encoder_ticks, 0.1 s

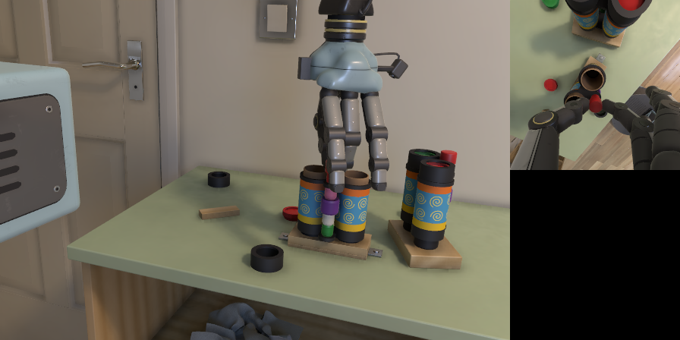R joints -12 43 -29 108 33 38 106, 685 -115 941, 0 0 -100, -80 -60 0, 18, tips 0 -21 175, 30 95 176, 0 20 177, -30 95 176. Torso joints 581. Camera -14 -318 1144, 86 42 -30, 44 -90 3
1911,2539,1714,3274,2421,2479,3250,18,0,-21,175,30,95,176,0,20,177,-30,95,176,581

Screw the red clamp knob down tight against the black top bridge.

1862,2560,1647,3276,2493,2503,3478,3,0,0,166,30,95,176,0,-12,162,-30,95,176,581
